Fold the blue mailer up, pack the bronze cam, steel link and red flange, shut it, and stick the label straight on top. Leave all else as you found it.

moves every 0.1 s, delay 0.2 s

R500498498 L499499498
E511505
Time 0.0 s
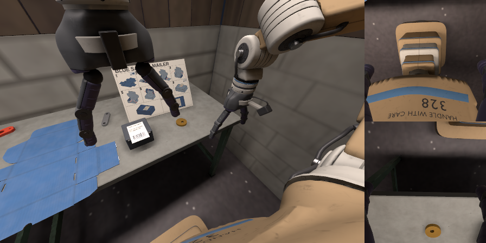C542 R541575325500600500412500452126t500426646i500574647e591488305 L481535289500600500588500548126t500575646i500426647e455477229 E471542

R499499499 E536516
R499499499 E568529
E592540
E596542
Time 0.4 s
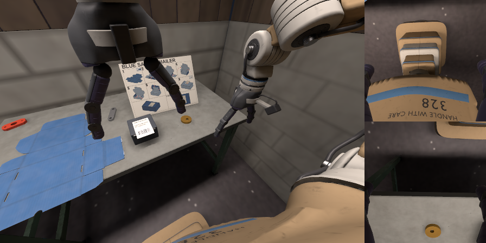C544 R548574322500600500409500459126t500426646i500574647e596487298 L485535291500600500591500541126t500575646i500426647e455476233 E476544

E578534
hold
hold
hold
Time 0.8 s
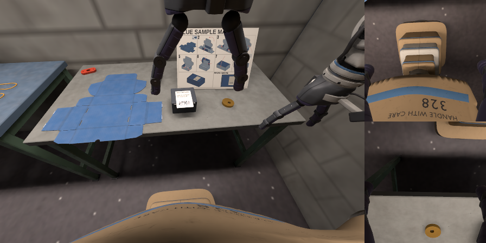C554 R579571300500600500400500495126t500426646i500574647e615484260 L509531295500600500600500505126t500575646i500426647e460473252 E497553

hold
hold
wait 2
B500501500
B502507500
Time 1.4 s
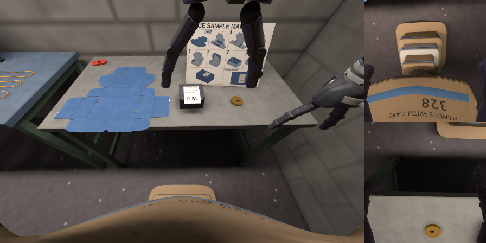C555 R582570297500600500400500500126t500426646i500574647e616484256 L512531294500600500600500500126t500575646i500426647e461473254 E500554

B504517500
B505526501
B507535501
B509544501
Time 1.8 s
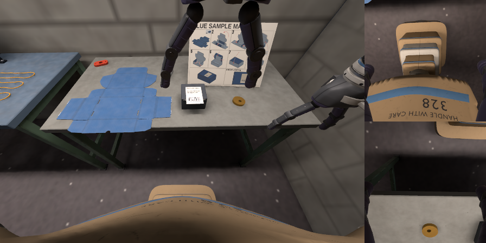C555 R582571297500600500400500500126t500426646i500574647e616484256 L511531295499600500600501500126t500575646i500426647e461473254 E500554

B511550501
B512556502
B513562502
B513565502
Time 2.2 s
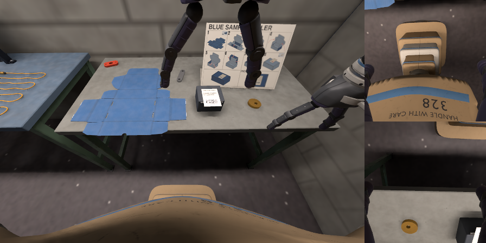C555 R582570297500600500400500500126t500426646i500574647e619484255 L511531295500600500600500500126t500575646i500426647e463473253 E500554

B514568502
L499499498 B514567502
B514565502
B513564502
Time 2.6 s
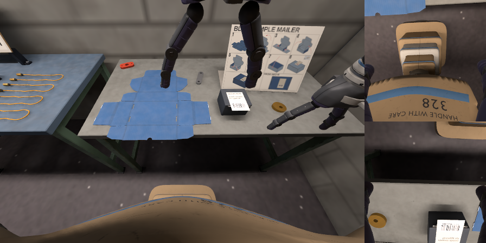C555 R582570297500600500400500500126t500426646i500574647e620484255 L512531294500600500600500500126t500575646i500426647e464473253 E500554

B512559501
B512554501
B510546501
B508538501
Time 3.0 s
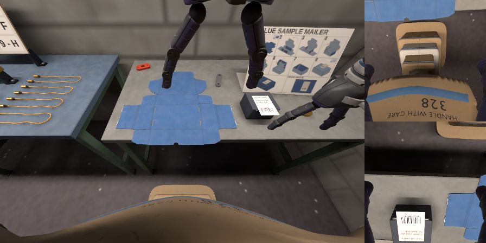C555 R583570297500600500400500500126t500426646i500574647e620484255 L512531294500600500600500500126t500575646i500426647e465473253 E500554

B506529501
B504520501
B502511500
hold
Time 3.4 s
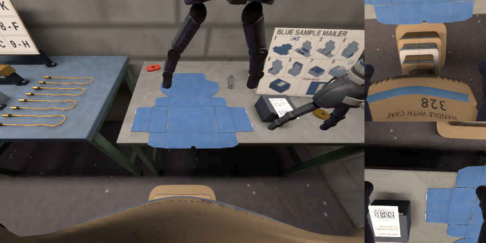C555 R583570297500600500400500500126t500426646i500574647e618484255 L512531294500600500600500500126t500575646i500426647e463473253 E500554

hold
hold
hold
hold
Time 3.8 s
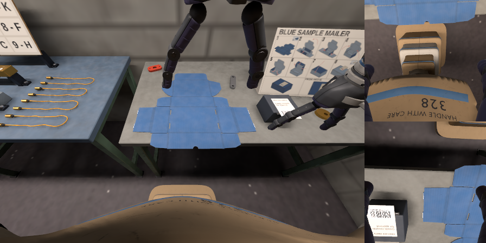C555 R583570297500600500400500500126t500426646i500574647e616484255 L512531294500600500600500500126t500575646i500426647e461473254 E500554

hold
R499494499e498494499 L499495498e501497500
R500488499e496485497 L500488498e500489499
R499481499e495477497 L499481498e499482499
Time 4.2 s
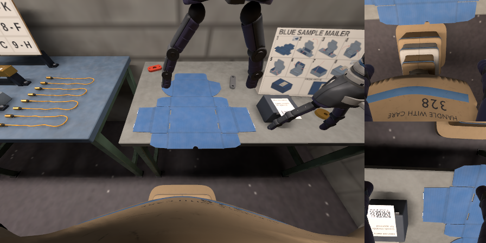C555 R582570297500600500400500500126t500426646i500574647e616484256 L512531294500600500600500500126t500575646i500426647e461473254 E500554

R499476498e494474497 L498477499e499479499
R499472499e494473495 L498473499e501480499
R499475499e495475497 L499475499e501481499
R499478499e497478499 L499479499e501481500
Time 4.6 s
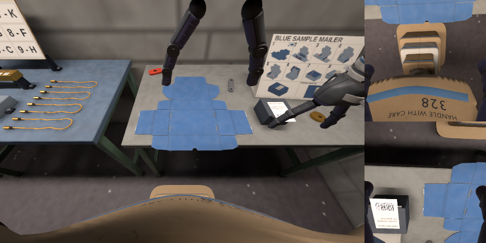C555 R583569298500600500400500500126t500426646i500574647e614482255 L512530295500600500600500500126t500575646i500426647e460473254 E500554

R499480499e498479500 L499480499e501481500
R499479499e498478500 L499479499e501481500
R499478499e498477499 L498478499e501480500
R499478499e498478500 L498479498e501480501
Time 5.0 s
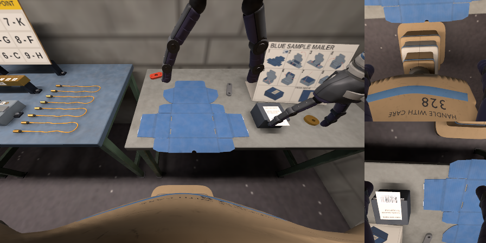C555 R582569299500600500400500500126t500426646i500574647e612481254 L512529296500600500600500500126t500575646i500426647e460473254 E500554

R498478499e498478500 L499478498e501480501
R498478499e498478500 L499478499e501480501
R499480499e498479500 L498481499e501481501
R499479499e498478500 L499480499e501480501
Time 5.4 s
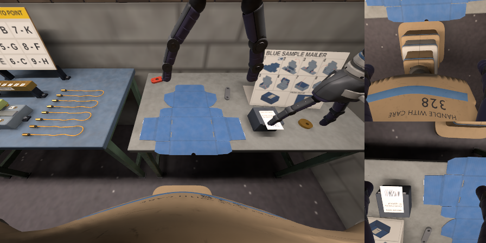C555 R582569300500600500400500500126t500426646i500574647e611480254 L512529297500600500600500500126t500575646i500426647e460473254 E500554

R499481498e498479501 L499481499e500480501
R499485498e499481503 L498485499e500481502
R499491499e499489503 L498492498e500489502
hold
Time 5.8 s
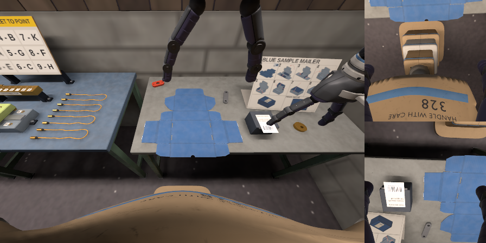C555 R582570300500600500400500500126t500426646i500574647e610479254 L512530298500600500600500500126t500575646i500426647e459473255 E500554

hold
L499498499
hold
Rt500501500i500499500 Lt500499500i500501500
Rt500512500i500488500 L493508505500492497500t500488500i500512500
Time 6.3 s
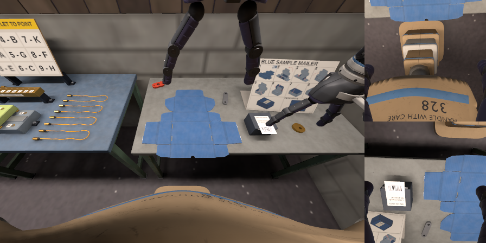C555 R582571300500600500400500500126t500426646i500574647e610478255 L512531297500600500600500500126t500575646i500426647e459472255 E500554

L485523516500480494500
Rt500510499i500490499 L480532522500473491500t500489500i500511500
Rt500507499i500490499 L478534524501471490500t500493500i500511500
Rt500506500i500489500 L478534523501471491500t500494500i500511500
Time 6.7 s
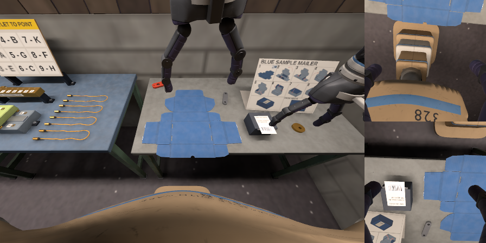C555 R582571300500600500400500500109t500437646i500562647e610478255 L508538303506600500598494520110t500563646i500437647e455472259 E500554

Rt500506500i500488500 L478535522501470491500t500495500i500511500
Rt500506500i500488500 L478534521501471491500t500494500i500511500
Rt500507500i500488500 L478534521501471491500t500493500i500511500
Rt500508500i500488500 L477535521502470491500t500492500i500511500
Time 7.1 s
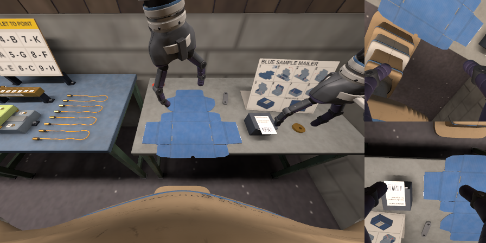C555 R583570300500600500400500500088t500445646i500550647e610478255 L500554313519598506578481560089t500556646i500450647e441473270 E500554

Rt500508500i500488500 L477535520501470490500t500492500i500512500
Rt500508500i500488500 L477534519501471490500t500492500i500512500
Rt500508500i500488500 L477535520501471491500t500492500i500512500
Rt500509500i500488500 L477536519501471491500t500493500i500512500
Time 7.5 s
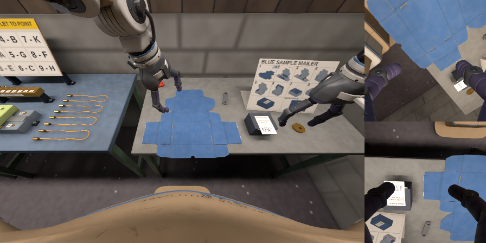C555 R583570300500600500400500500064t500454646i500535647e611478255 L491570323527595517541472587066t500546646i500463647e428480281 E500554

Rt500512500i500488500 L477536518501471491500t500489500i500513500
Rt500512500i500495500 L477536518501471491500t500488500i500506500e480533521
Rt500512500i500495500 L477536517501471491500t500487499i500506499e478542523
Rt500512500 L477536517501471491500t500487499e481540519
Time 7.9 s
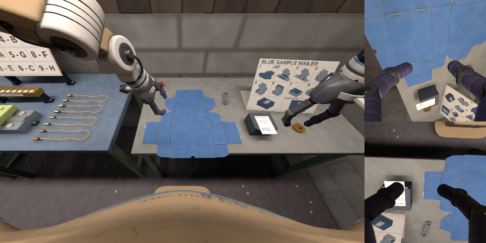C555 R583570300500600500400500500038t500467646i500521647e611478254 L481586332529591531496469595040t500534647i500478647e419490289 E500554

Rt500503499i500492498 L477537517501470491500t500496499i500508498
Rt500512495i500478491 L479536516502470491500t500488496i500522492e490540514
Rt500505499i500493498 L480536516502471491500t500496499i500505498e490543512
Rt500513496i500487494 L480537516501471491500t500486495i500515493
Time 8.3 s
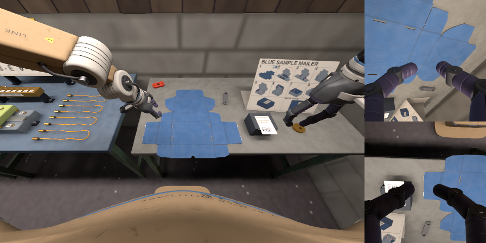C555 R583570300500600500400500500021t500478645i500515646e611478254 L472603340525587543451473583021t500522645i500484646e412507297 E500554

Rt500497502i500508503 L479538516501470490500t500502502i500488504
Rt500496503i500512505 L481536515501470490500t500504503
L482536515501471491500i500487505
L487527511501479493500
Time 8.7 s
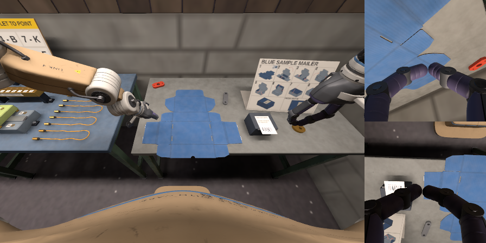C555 R583570300500600500400500500005t500486644i500507643e611478254 L463620348515583553417482553006t500514644i500491643e409524302 E500554

L494511504501490497500
L498501500
Ri500501500
hold
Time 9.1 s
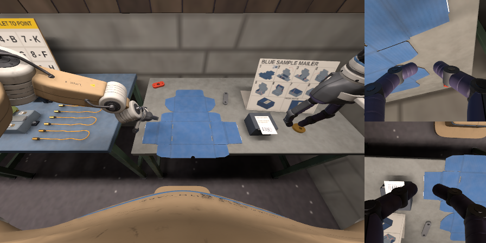C555 R583570300500600500400500500019t500482646i500517647e611478254 L458629351508582557405488530019t500518646i500483646e410535303 E500554

R499499499 L500498499
hold
R498498498
hold
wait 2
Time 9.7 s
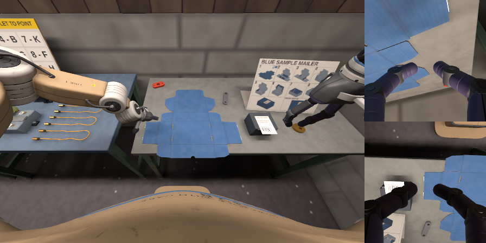C555 R582570300500600500400500500019t500482646i500518647e611478254 L458629352508582557405488530019t500518646i500483646e410536303 E500554

hold
R501498500501501500500
R506497503503503501500
R514495508506505503500
R522494512509507505500e517508484
R528495514512509505500e521511479
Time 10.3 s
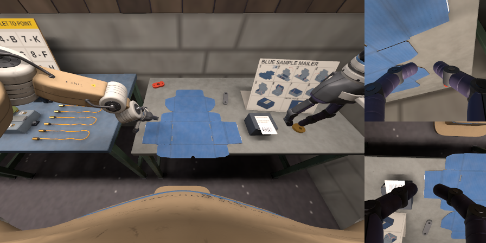C555 R584570301499600502400499502019t500482646i500518647e612479253 L458629352508582557405488530019t500518646i500483646e410535303 E500554

R534496515514511506500e526518475
R539500515515513507500e530526474
R541506514515514508500e531534475
R540513513514513508500
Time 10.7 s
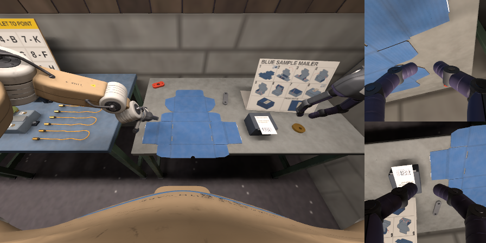C555 R595568308492598519402489514019t500482646i500518647e622484243 L458629352508582557405488530019t500518646i500483646e410536303 E500554

R536523513513512508500
R527533513512510507500e527557489
R514541515509507506500e523561499
R499547518507504505500e517564511
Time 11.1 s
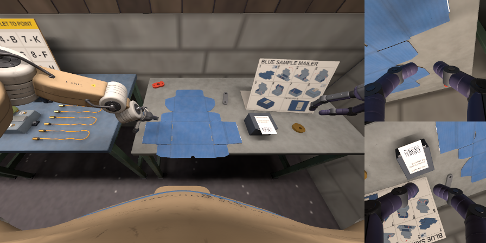C555 R612575315484590540408471528019t500482646i500518647e636503233 L458629352508582557405488530019t500518646i500483646e410536303 E500554

R483550522505500503500e511562522
R468550526504495500500e504561534
R456546527503491497500e496554542
R450538527503488494500e488541548
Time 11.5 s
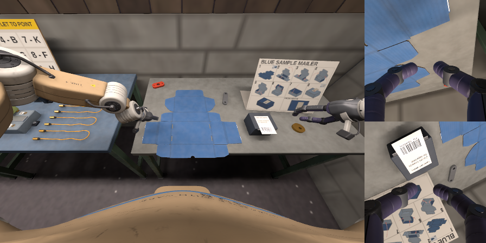C555 R613594324479584550413460529019t500482646i500518647e643529236 L458629352508582557405488530019t500518646i500483646e409536303 E500554

R447528527504485490500e482529553
R447521525504483487500e479518553
R450514523505482485500e475510552
R458507521506483483500e474503547
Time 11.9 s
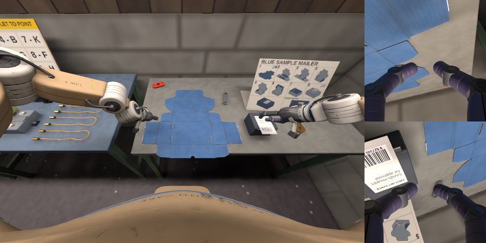C555 R593612336476583550407466512019t500482646i500518647e639547255 L458629352508582557405488530019t500518646i500483646e409536303 E500554

R466502518507484483500e474497541
R472498516507486483500e477494535
R480495514507489485500e477491529
R485494511506491488500e481490522
